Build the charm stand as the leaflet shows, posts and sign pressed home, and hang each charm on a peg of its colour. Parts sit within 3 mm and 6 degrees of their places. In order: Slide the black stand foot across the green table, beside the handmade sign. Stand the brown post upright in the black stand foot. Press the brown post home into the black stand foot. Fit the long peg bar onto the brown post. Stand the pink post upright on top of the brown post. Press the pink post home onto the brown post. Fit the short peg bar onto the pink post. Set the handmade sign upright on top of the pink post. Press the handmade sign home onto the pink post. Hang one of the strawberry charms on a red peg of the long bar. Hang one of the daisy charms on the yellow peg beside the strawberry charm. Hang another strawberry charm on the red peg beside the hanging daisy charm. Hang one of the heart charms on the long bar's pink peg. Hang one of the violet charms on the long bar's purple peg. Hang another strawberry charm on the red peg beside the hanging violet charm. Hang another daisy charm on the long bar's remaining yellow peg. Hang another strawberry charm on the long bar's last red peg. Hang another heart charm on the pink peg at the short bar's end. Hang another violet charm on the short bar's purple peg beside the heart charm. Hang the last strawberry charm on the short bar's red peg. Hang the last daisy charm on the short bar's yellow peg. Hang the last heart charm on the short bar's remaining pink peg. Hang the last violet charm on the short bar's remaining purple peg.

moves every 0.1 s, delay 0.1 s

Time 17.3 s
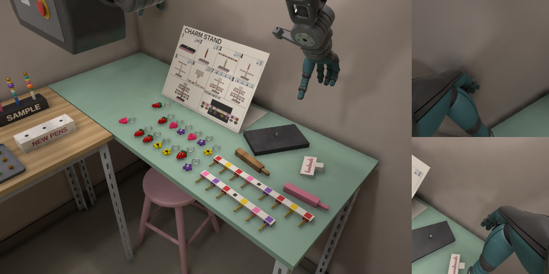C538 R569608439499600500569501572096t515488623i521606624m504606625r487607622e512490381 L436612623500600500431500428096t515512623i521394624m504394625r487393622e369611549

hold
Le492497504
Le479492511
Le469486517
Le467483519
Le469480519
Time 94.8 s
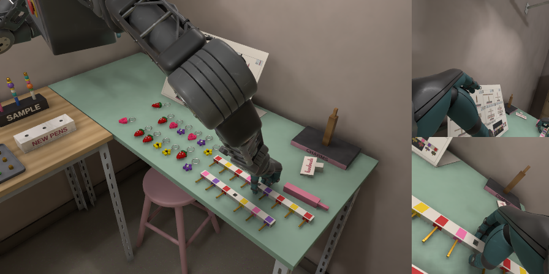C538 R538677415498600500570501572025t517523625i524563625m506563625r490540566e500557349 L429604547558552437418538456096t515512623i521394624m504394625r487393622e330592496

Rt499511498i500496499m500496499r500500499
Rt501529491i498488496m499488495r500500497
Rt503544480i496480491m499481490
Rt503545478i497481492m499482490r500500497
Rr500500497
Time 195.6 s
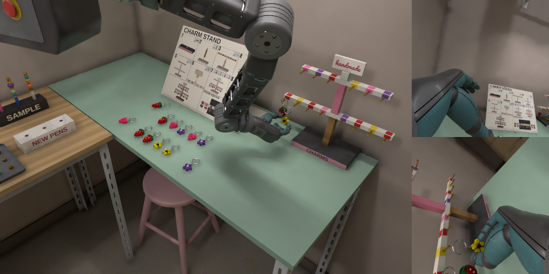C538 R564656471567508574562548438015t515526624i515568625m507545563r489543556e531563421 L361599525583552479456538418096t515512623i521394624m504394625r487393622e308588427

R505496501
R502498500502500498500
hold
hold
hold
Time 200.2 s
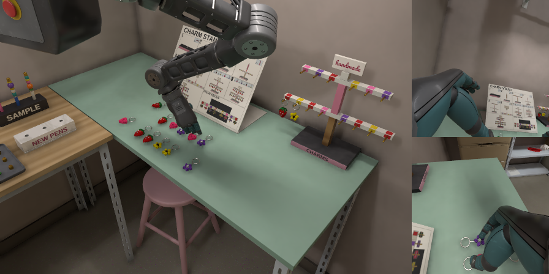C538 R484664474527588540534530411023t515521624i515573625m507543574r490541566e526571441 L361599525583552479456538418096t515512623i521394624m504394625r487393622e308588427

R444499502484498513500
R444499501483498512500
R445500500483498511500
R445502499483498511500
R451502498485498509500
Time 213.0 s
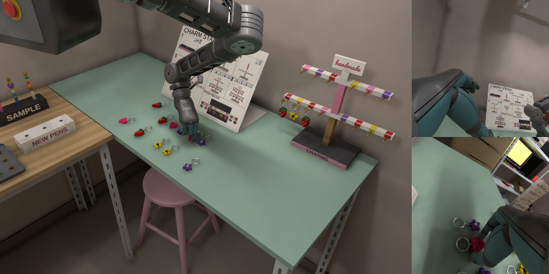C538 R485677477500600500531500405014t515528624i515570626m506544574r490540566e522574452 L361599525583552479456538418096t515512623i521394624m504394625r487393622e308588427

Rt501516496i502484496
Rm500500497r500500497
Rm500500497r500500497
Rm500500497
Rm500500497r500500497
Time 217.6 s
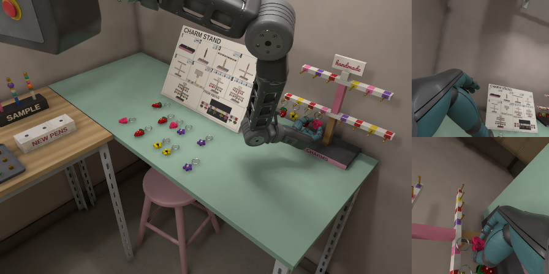C538 R586654461567499574567545441013t515529624i514569625m506545563r490543556e532561418 L361599525583552479456538418096t515512623i521394624m504394625r487393622e308588427

R505506505
R501509502t501511497i502489498
R500507500t500504499i500496499
Rt500499500i500501500
Rt500497500i500503500
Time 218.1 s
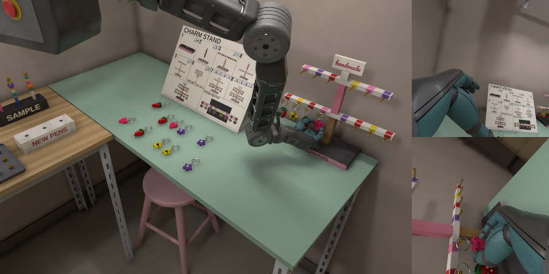C538 R587656463567499574567545441014t515528624i514569625m506545563r490543556e531563420 L361599525583552479456538418096t515512623i521394624m504394625r487393622e308588427

Rt500495500i500505500
Rt500492500i500505500m500499505r500499505
Rt500495500i500501500m500498507
Rm500499507r500499505
Rm500500506r500499505
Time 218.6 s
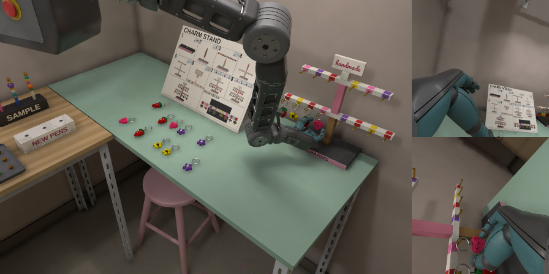C538 R587656463567499574567545441023t515520624i514574625m506543569r490541560e531563420 L361599525583552479456538418096t515512623i521394624m504394625r487393622e308588427

Rm500501503r500499505
Rm500500502
Rm500500502r500500502
hold
hold
R492500492
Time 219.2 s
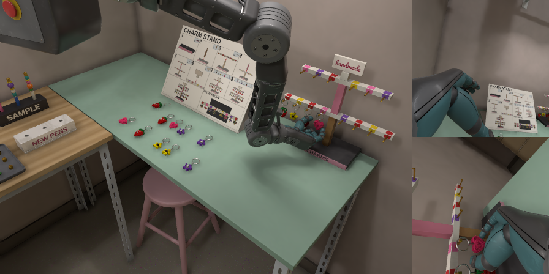C538 R587656463567499574567545441023t514520624i515574625m506543574r490540566e531563420 L361599525583552479456538418096t515512623i521394624m504394625r487393622e308588427

R482500484499500501500
R470503484495501504500
R461506491491501507500
R453509499488501510500
R448509501487502512500
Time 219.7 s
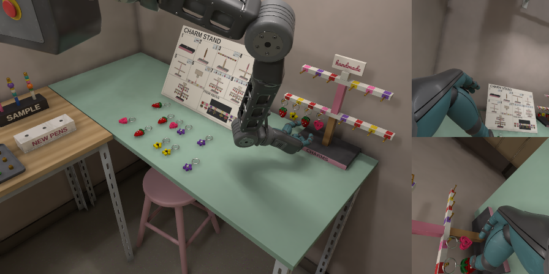C538 R572659458567513573562544435023t515520624i515574625m506543574r490540566e532560415 L361599525583552479456538418096t515512623i521394624m504394625r487393622e308588427

R446508501486502513500e502495501
R446508501485502513500
R447507499485501513500
R447506497486501514500
R447505495486501514500
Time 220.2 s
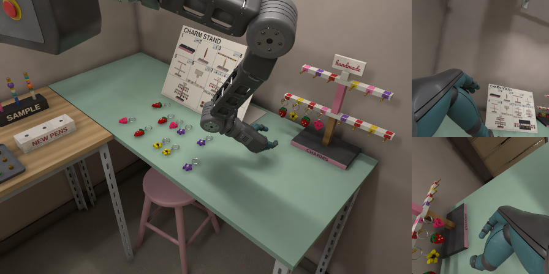C538 R544664457562546563550539422023t515520624i515574625m506543574r490540566e532559416 L361599525583552479456538418096t515512623i521394624m504394625r487393622e308588427

R449504495486501514500
R450504494486501514500
R451503492486500514500
R452502491486500514500
R455501490486500514500e500503512
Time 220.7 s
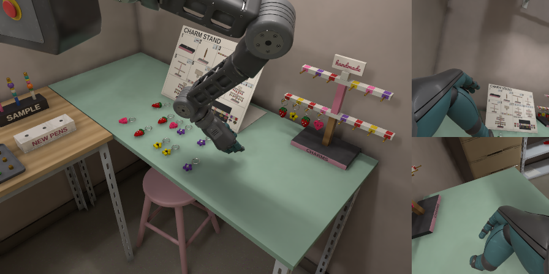C538 R519666453548573548541529413023t515520624i515574625m506543574r490540566e532561418 L361599525583552479456538418096t515512623i521394624m504394625r487393622e308588427

R457501490486500514500e500504512
R459500489486500514500
R461500487485500515500
R463499486486499515500
R466499486486499515500
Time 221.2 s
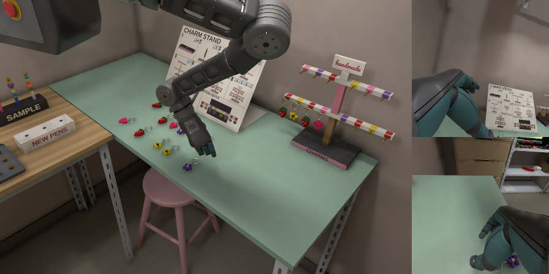C538 R497667446527592527535516408023t515520624i515574625m506543574r490540566e531563423 L361599525583552479456538418096t515512623i521394624m504394625r487393622e308588427

R469499485486499514500
R472498485486499514500
R475497485486499514500
R480498487488499512500
R486499490492499509500
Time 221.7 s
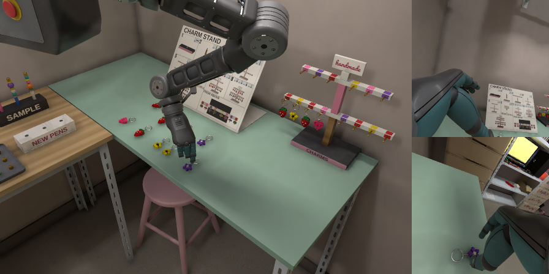C538 R483666437504600504535502406023t515520624i515574625m506543574r490540566e531565426 L361599525583552479456538418096t515512623i521394624m504394625r487393622e308588427

R492500494496499505500
hold
hold
hold
R503508502
R505516503
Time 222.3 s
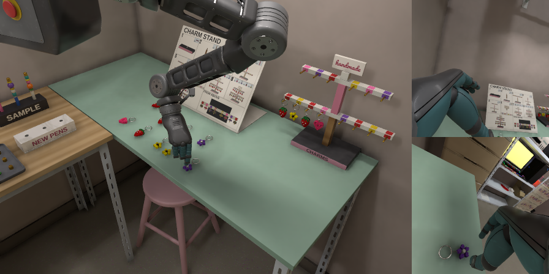C538 R480666436500600500535501407023t515520624i515574625m506543574r490540566e531565426 L361599525583552479456538418096t515512623i521394624m504394625r487393622e308588427

R506521504
R506522504
R504520503
R502515502500499500500
R500508500
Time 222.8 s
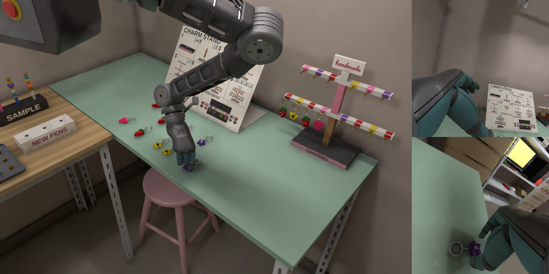C538 R483676437500600500536500407023t515520624i515574625m506543574r490540566e529570429 L361599525583552479456538418096t515512623i521394624m504394625r487393622e308588427

hold
hold
Rt501511500i501490500
Rt501506499i501495499m500501499
Rt501511498i502488498m500500497r500500497
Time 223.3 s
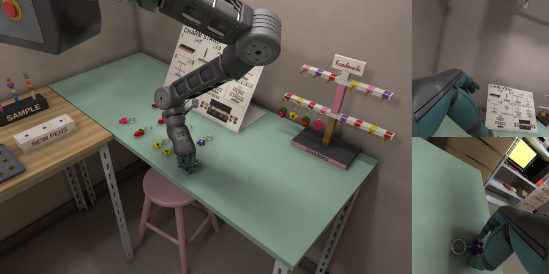C538 R483677437500600500536500407017t515525625i515571626m506543574r490540566e528570430 L361599525583552479456538418096t515512623i521394624m504394625r487393622e308588427

R500502502t501514496i502484496m500500497
Rm500500497r500500497
Rm500500497r500500497
Rt501512497m500500497
Rm500500497r500500497
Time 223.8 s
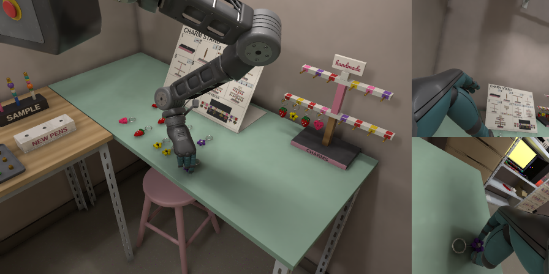C538 R483677437500600500536500407014t515527624i515569625m506543569r490541561e528570430 L361599525583552479456538418096t515512623i521394624m504394625r487393622e308588427

Rm500500497r500500497
R500500501
R501491501501500499500m500500497r500501498
R505482501502501498500
R515479500506501495500
